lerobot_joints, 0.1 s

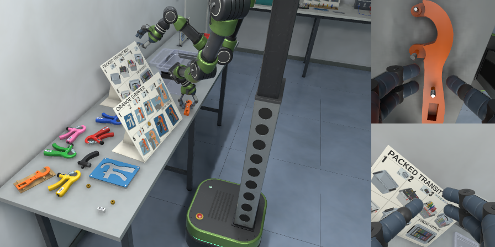R joints -20 9 123 4 -96 58, 612 -92 411, 87 -20 -45, 23 -65 72, 24, tips 0 -21 146, 12 20 147, -12 20 147. L joints -47 21 50 31 -96 50, 341 -140 21, 0 0 -100, -99 -12 0, 32, tips 0 25 146, 12 -24 146, -12 -24 146. Torso joints 838. Base. Camera -151 1424 1035, 25 -78 -57, -95 -32 3
{"right_j1.pos": -20.2, "right_j2.pos": 8.6, "right_j3.pos": 123.1, "right_j4.pos": 3.8, "right_j5.pos": -96.2, "right_j6.pos": 58.1, "right_grip.pos": 19, "right_thumb_x.pos": 0.0, "right_thumb_y.pos": -20.8, "right_thumb_z.pos": 145.6, "right_index_x.pos": 11.5, "right_index_y.pos": 19.9, "right_index_z.pos": 146.9, "right_middle_x.pos": -11.5, "right_middle_y.pos": 19.9, "right_middle_z.pos": 146.9, "left_j1.pos": -47.1, "left_j2.pos": 21.1, "left_j3.pos": 49.6, "left_j4.pos": 31.2, "left_j5.pos": -95.8, "left_j6.pos": 49.9, "left_grip.pos": 25, "left_thumb_x.pos": 0.0, "left_thumb_y.pos": 24.9, "left_thumb_z.pos": 145.6, "left_index_x.pos": 11.5, "left_index_y.pos": -24.3, "left_index_z.pos": 146.2, "left_middle_x.pos": -11.5, "left_middle_y.pos": -24.3, "left_middle_z.pos": 146.2, "t1.pos": 837.8, "forward.pos": 0.0, "left.pos": 0.0, "turn_left.pos": 0.0}

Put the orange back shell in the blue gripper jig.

{"right_j1.pos": -20.2, "right_j2.pos": 8.6, "right_j3.pos": 123.1, "right_j4.pos": 3.8, "right_j5.pos": -96.2, "right_j6.pos": 58.1, "right_grip.pos": 19, "right_thumb_x.pos": 0.0, "right_thumb_y.pos": -21.1, "right_thumb_z.pos": 145.7, "right_index_x.pos": 11.5, "right_index_y.pos": 20.1, "right_index_z.pos": 147.0, "right_middle_x.pos": -11.5, "right_middle_y.pos": 20.1, "right_middle_z.pos": 147.0, "left_j1.pos": -47.1, "left_j2.pos": 21.1, "left_j3.pos": 49.6, "left_j4.pos": 31.2, "left_j5.pos": -95.7, "left_j6.pos": 50.0, "left_grip.pos": 22, "left_thumb_x.pos": 0.0, "left_thumb_y.pos": 19.9, "left_thumb_z.pos": 145.6, "left_index_x.pos": 11.5, "left_index_y.pos": -21.3, "left_index_z.pos": 146.2, "left_middle_x.pos": -11.5, "left_middle_y.pos": -21.3, "left_middle_z.pos": 146.2, "t1.pos": 837.8, "forward.pos": 0.0, "left.pos": -0.1, "turn_left.pos": 0.0}
